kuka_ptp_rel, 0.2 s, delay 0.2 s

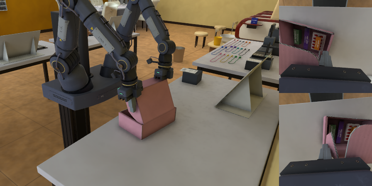R joints -15 30 -13 109 -9 40 11, 444 -167 917, 5 14 -99, 3 99 14, 0. L joints -38 40 -28 105 9 40 7, 450 72 917, 4 -14 -99, 2 99 -14, 0. Torso joints 521. Base. Camera 969 -885 1409, -51 75 -42, 82 58 3

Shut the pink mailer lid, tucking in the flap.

R: PTP_REL {A1 -1.16, A2 0.14, A3 -1.78, A4 5.34, A5 -1.69, A6 -8.43, A7 1.82}
R: GRIP(0.3)
L: PTP_REL {A1 -1.00, A2 0.16, A3 0.04, A4 5.21, A5 0.14, A6 -8.14, A7 0.53}
